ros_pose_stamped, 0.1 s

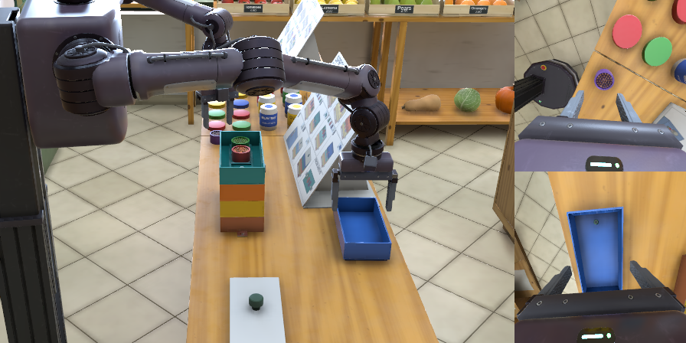R 638 -143 83, 0 0 -100, -98 18 0, 110. L 394 402 73, 0 0 -100, 97 24 0, 60. Base. Camera 137 -1403 840, 18 87 -45, 98 -19 2
right_pose: {position: {x: 0.6381, y: -0.1427, z: 0.0830}, orientation: {x: 0.642, y: -0.767, z: 0.002, w: 0.000}}
right_gripper: {position: 0.1099}
left_pose: {position: {x: 0.3938, y: 0.4020, z: 0.0734}, orientation: {x: 0.616, y: 0.788, z: -0.001, w: 0.000}}
left_gripper: {position: 0.0604}
base: {forward: 0.0000, left: 0.0000, turn_left: 0.000}

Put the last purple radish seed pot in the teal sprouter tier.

right_pose: {position: {x: 0.6383, y: -0.1433, z: 0.0834}, orientation: {x: 0.642, y: -0.767, z: 0.002, w: 0.001}}
left_pose: {position: {x: 0.3949, y: 0.4194, z: 0.0632}, orientation: {x: 0.610, y: 0.792, z: 0.000, w: 0.000}}
base: {forward: 0.0000, left: 0.0001, turn_left: 0.000}
